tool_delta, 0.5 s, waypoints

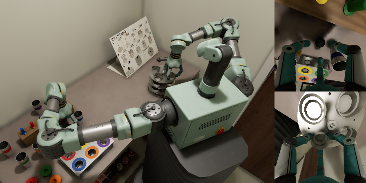R 242 812 937, 0 100 6, 52 -5 85, 48, tips 0 -31 146, 28 16 146, -28 16 146. L -336 899 627, 0 100 0, -15 0 99, 62, tips 0 39 147, 34 -19 147, -34 -20 147. Base. Camera 969, 3 72 70, 100 -4 0

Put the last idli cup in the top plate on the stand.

R500500502500500500499t500498500i500501500m500501500 L503500518500500500490t500495500i496502500m505503500 B500500500
